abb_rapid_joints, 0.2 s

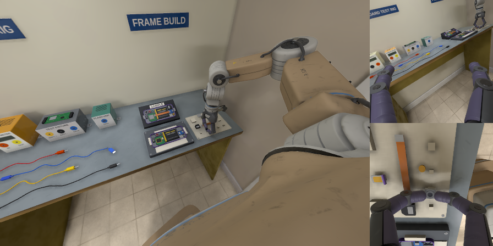R joints 108 57 -123 104 -69 4 -28, 361 -406 835, 0 0 -100, -96 29 0, 11, tips 0 -16 130, 0 12 131. L joints 106 136 -115 94 -59 74 92, 171 483 980, 72 -70 -7, -69 -68 -25, 126, tips 0 75 146, 0 -74 147. Torso joints 461. Base. Head -37 45. Camera 86 -48 1332, 56 -42 -71, -60 -80 0
T_ROB_R: MoveAbsJ [108.2,57.2,-122.9,104.5,-69.2,3.6,-27.9], vmax, fine, tool0;
T_ROB_R: g_MoveTo 11.3;
T_ROB_R: Set_thumb [0.0,-16.0,130.2];
T_ROB_R: Set_index [0.0,11.9,131.0];
T_ROB_L: MoveAbsJ [106.2,135.9,-114.5,93.8,-59.2,74.1,92.0], vmax, fine, tool0;
T_ROB_L: g_MoveTo 126.1;
T_ROB_L: Set_thumb [0.0,74.6,146.0];
T_ROB_L: Set_index [0.0,-74.1,146.5];
Set_torso [460.9];
Set_base [0.0,0.0,0.0];
Set_head [-37.1,45.5];

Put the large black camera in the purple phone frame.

T_ROB_R: g_MoveTo 0.0;
T_ROB_R: Set_thumb [0.0,-11.9,128.3];
T_ROB_R: Set_index [0.0,8.0,128.8];
Set_base [0.1,0.0,0.0];
Set_head [-36.9,45.5];
